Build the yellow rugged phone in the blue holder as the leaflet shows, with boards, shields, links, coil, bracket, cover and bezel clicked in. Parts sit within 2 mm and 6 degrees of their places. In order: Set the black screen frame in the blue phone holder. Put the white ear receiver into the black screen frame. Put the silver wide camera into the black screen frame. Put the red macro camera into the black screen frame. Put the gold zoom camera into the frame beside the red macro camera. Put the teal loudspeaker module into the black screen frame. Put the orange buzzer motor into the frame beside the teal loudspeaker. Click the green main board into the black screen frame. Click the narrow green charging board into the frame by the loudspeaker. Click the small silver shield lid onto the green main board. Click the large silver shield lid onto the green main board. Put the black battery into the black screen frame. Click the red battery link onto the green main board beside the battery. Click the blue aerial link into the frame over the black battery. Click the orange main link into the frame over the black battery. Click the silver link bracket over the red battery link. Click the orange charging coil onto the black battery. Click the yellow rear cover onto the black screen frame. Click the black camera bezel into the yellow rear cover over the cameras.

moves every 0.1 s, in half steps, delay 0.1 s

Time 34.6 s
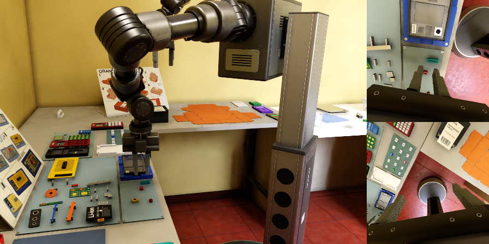C515 R480536629500600500556500583110e535434646 L469607482500600500600500509023e470498433

L500526486
L500520500
hold
hold
hold
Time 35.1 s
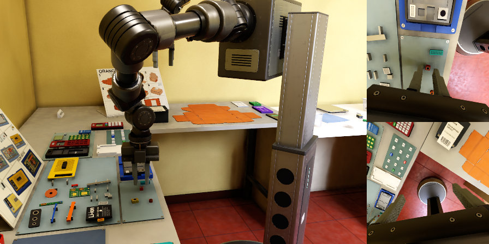C515 R480536630500600500556500583110e535434646 L469612479500600500600500507023e470499433

hold
L501508502500500500496
L500518500500498500500
L500520500
L500514500
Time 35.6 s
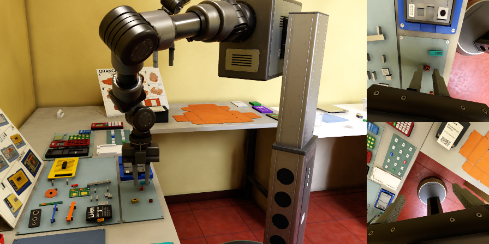C515 R480536630500600500556500583110e535434646 L470614479500600500600500508023e469501433

hold
hold
hold
L500500500500500500481
hold
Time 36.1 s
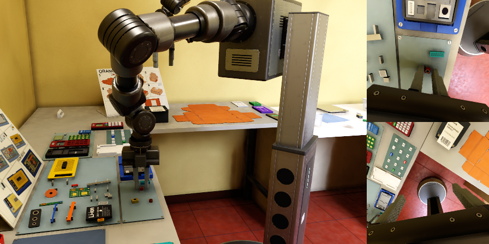C515 R480536630500600500556500583110e535434646 L469615479500600500600500508012e469501434

hold
hold
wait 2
L500478500
L497460507499500503500
L487452533495496506500
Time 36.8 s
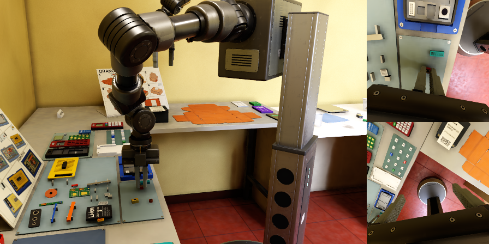C515 R480536629500600500556500583110e535434646 L469611479500600500600500508010e470499433

L475462566488490508500e445520557
L461476595483486511500e409540608
L453490605480484514500e397548643
L457504597482486512500e410544649
L467510579485490510500e433530636
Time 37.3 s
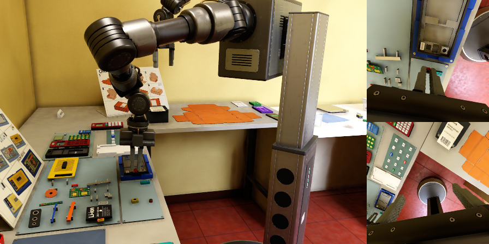C515 R480536630500600500556500583110e535434646 L460606499492599488598510518010e452507456

L483520546490494507500e457512593
L494526519
L498522504
hold
hold
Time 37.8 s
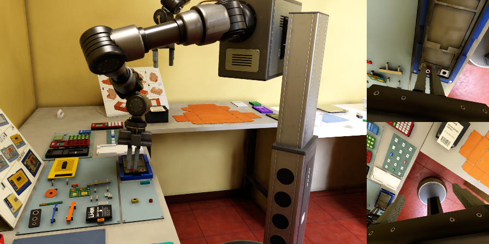C515 R480536629500600500556500583110e535434646 L458611505489598483597514520010e447510469

hold
hold
L503502501
L502504499
L500506500
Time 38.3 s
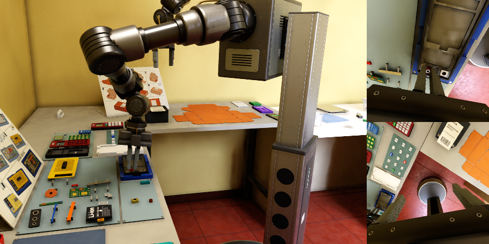C515 R480536630500600500556500583110e535434646 L458611505489598483597514520010e447510469

L500504500
L501504502
L501504502
L502504503
L503502505
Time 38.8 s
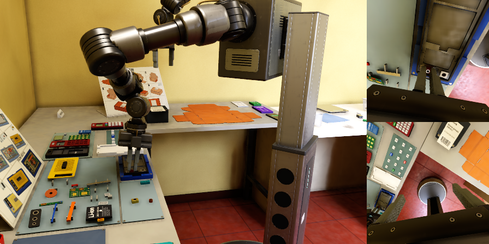C515 R480536630500600500556500583110e535434646 L458612505489598483597514520010e447511469

hold
L503500505500500500510
L503500505502500499506
hold
hold
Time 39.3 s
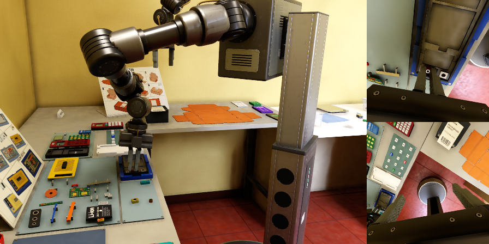C515 R480536629500600500556500583110e535434646 L459612506489598483597514520016e446511470

L500500500500500500508
L500494500503500498500
L500490500507500495500
L502488499514500493500
L500492500519500489500
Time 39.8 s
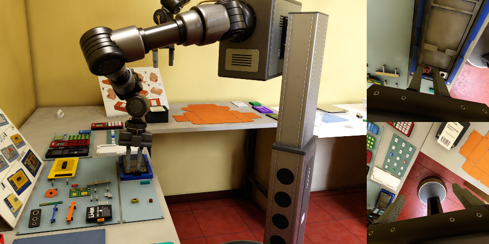C515 R480536630500600500556500583110e535434646 L459611506492599488597510520024e448510466

L499494498521500488500
L500494500518500488500
L500496500512500492500
hold
hold
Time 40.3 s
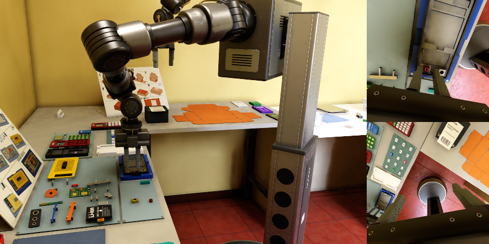C515 R480536629500600500556500583110e535434646 L459610506500600500598500521024e452506455

hold
hold
L504486488500498500503
L505472472
L510474437500494500500
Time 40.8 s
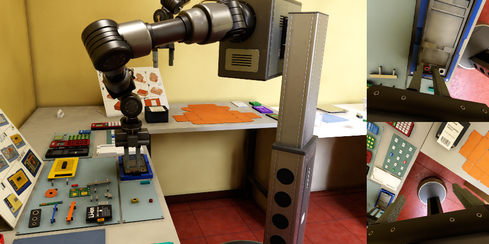C515 R480536630500600500556500583110e535434646 L459608504500600500598500522027e454505452

L516488407500490500500
L522498380500488500500
L524500372502488499500
L522500373502486499500
L520500377500486500500
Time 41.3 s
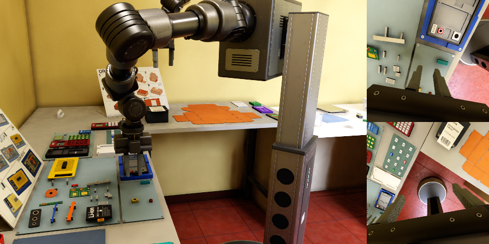C515 R480536629500600500556500583110e535434646 L464606477500600500595500531027e472496431

L520506394498488501500
L515512415500492500500
L509524450500496500500
L501530477
L501524497
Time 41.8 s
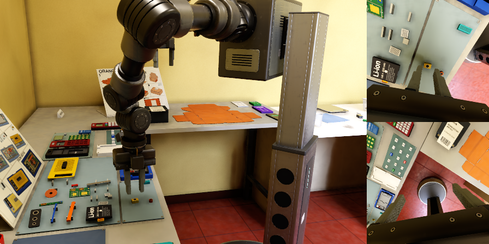C515 R480536629500600500556500583110e535434646 L467610459500600500593500537027e481491424

hold
hold
hold
L501508502
L501518502
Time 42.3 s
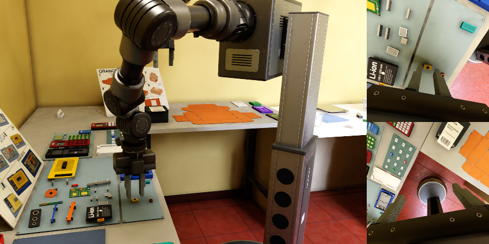C515 R480536629500600500556500583110e535434646 L467612459500600500593500537027e480492424

L500520500
L500512500
L498506501
L501502502
hold
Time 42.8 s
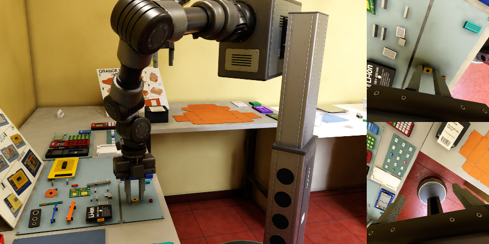C515 R480536629500600500556500583110e535434646 L467615459500600500593500537027e478493426

L502500499500498500473
L500500500
hold
hold
hold
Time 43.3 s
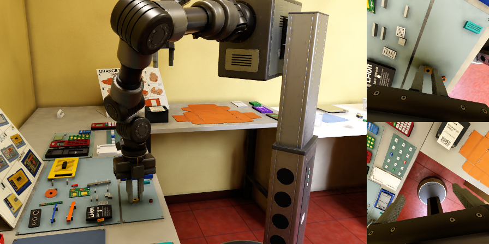C515 R480536630500600500556500583110e535434646 L467615460500600500593500538018e478493426

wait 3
L499474503
L500452510500492500500
L496450544496460501500
L493466582493428500500
L488482610490408500500
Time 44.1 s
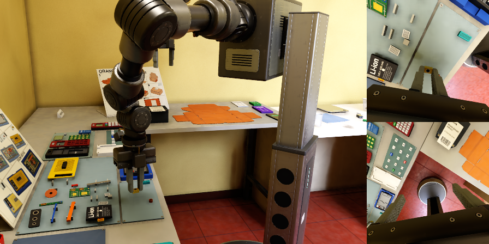C515 R480536629500600500556500583110e535434646 L467607467500600498581501558018e477493426

L486494614489402498500e406550589
L487500616487400495500e399546603
L489498619488396493500e405540616
L494500615490398492500e421534612
L496504607493406493500
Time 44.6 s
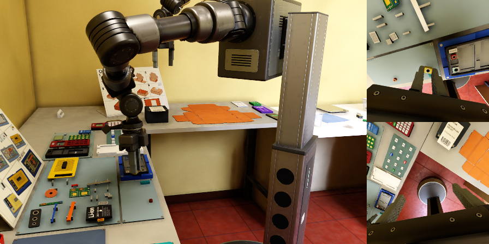C515 R480536629500600500556500583110e535434646 L464606495509599492512507599018e455503450

L495514578494430495500
L499526544498460497500
L500528517499484498500
hold
hold
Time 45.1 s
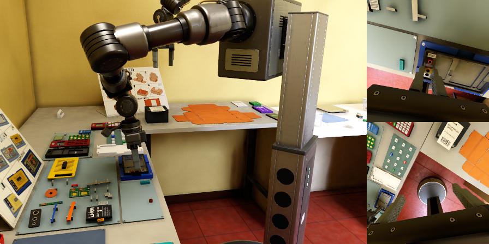C515 R480536629500600500556500583110e535434646 L463611506514599493479510597018e450508461

hold
hold
L500502500
L502504499
L502506499
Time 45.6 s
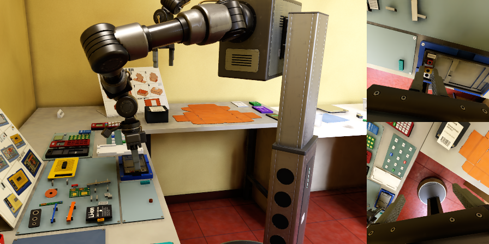C515 R480536630500600500556500583110e535434646 L463611506514599493479510597018e450508461

hold
L500506500
L498506501
L497504502
L495500503
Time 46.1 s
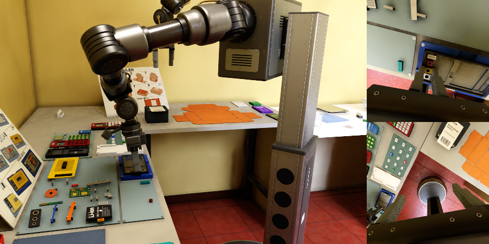C515 R480536630500600500556500583110e535434646 L463612506514599493479510597018e450509461

L495500503
L497500502500500500510
L498500501501500502506
L499500503
hold
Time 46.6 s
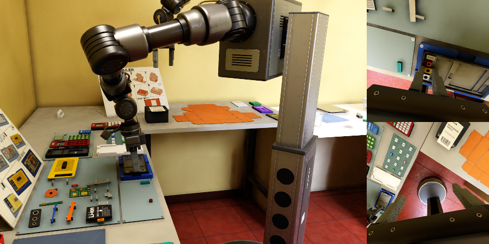C515 R480536629500600500556500583110e535434646 L462612506514599493479509597027e450509461

L500500500500500500505
L500494500501500502500
L500490500503498505500
L500488500505498511500
L502492499509500516500
